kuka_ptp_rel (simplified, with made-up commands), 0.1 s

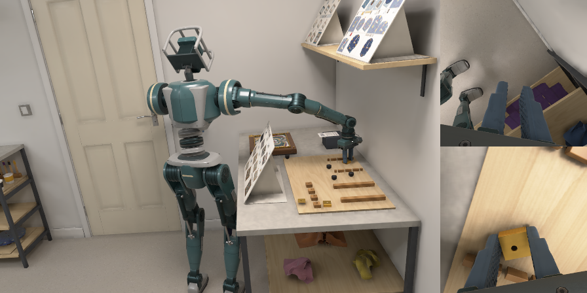R joints 50 80 -94 35 -56 61 71, 250 -758 30, 0 -1 -100, -82 57 0, 31. L joints 79 41 -96 81 -96 75 -82, 522 240 82, 0 -1 -100, 84 -55 0, 16. Torso joints 465. Base. Camera -1557 -881 770, 85 41 -33, 39 -91 -11

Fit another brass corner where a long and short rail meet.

R: PTP_REL {A1 2.11, A2 2.48, A3 0.23, A4 3.68, A5 -2.75, A6 0.61, A7 2.06}
R: GRIP(20.7)
L: PTP_REL {A1 -0.01, A2 0.09, A3 0.00, A4 0.09, A5 -0.01, A6 -0.04, A7 0.00}
